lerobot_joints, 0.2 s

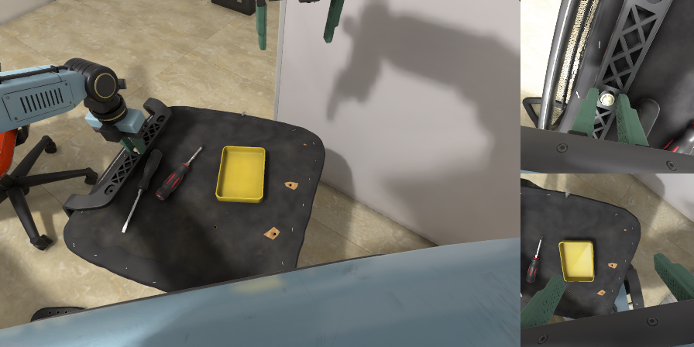R joints 94 29 -86 81 93 -97 52, 521 -156 843, 0 0 -100, 0 -100 0, 110. L joints 75 26 -104 59 88 -65 -167, 551 229 574, 1 0 -100, -36 -93 -1, 23. Torso joints 93. Camera 89 -12 1110, 52 -9 -85, -18 -98 0
{"right_j1.pos": 94.3, "right_j2.pos": 29.1, "right_j3.pos": -86.1, "right_j4.pos": 80.7, "right_j5.pos": 92.8, "right_j6.pos": -96.5, "right_j7.pos": 51.9, "right_grip.pos": 100, "left_j1.pos": 74.8, "left_j2.pos": 26.3, "left_j3.pos": -103.6, "left_j4.pos": 58.5, "left_j5.pos": 88.1, "left_j6.pos": -65.4, "left_j7.pos": -166.6, "left_grip.pos": 21, "t1.pos": 93.3}

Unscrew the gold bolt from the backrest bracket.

{"right_j1.pos": 94.3, "right_j2.pos": 29.1, "right_j3.pos": -86.1, "right_j4.pos": 80.7, "right_j5.pos": 92.8, "right_j6.pos": -96.5, "right_j7.pos": 51.9, "right_grip.pos": 100, "left_j1.pos": 74.8, "left_j2.pos": 26.3, "left_j3.pos": -103.6, "left_j4.pos": 58.5, "left_j5.pos": 88.1, "left_j6.pos": -65.4, "left_j7.pos": -166.7, "left_grip.pos": 3, "t1.pos": 93.3}
